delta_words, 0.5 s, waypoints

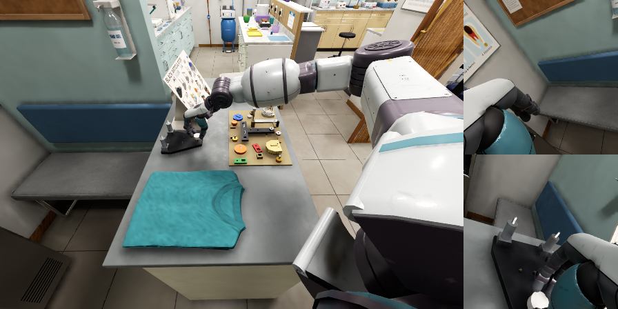R -158 508 632, -6 100 2, -90 -6 44, 23, tips 21 36 153, 34 79 155, 8 80 154. L -562 101 207, 0 100 0, 73 0 -68, 119, tips 22 14 152, 30 -130 154, 6 -130 154. Base. Head -47 45. Camera 568, 0 71 70, 100 0 0

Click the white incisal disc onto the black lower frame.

R left 2 down 4 near 1 cw 1 close 15t502514497i499494498m500493497 L right 0 B500500500
